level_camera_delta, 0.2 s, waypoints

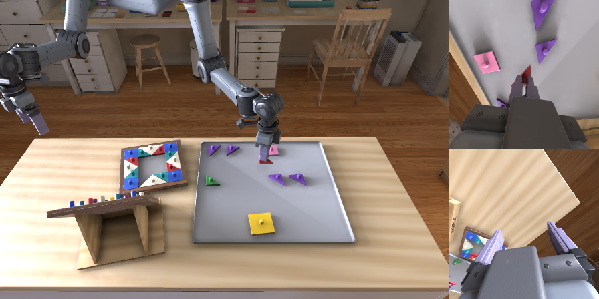R -622 579 734, 0 100 0, -81 0 59, 94. L 134 719 724, 1 100 0, -35 0 -93, 12. Camera 788, -1 69 72, 100 1 0

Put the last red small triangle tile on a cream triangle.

R500500500 L455492493500515501488
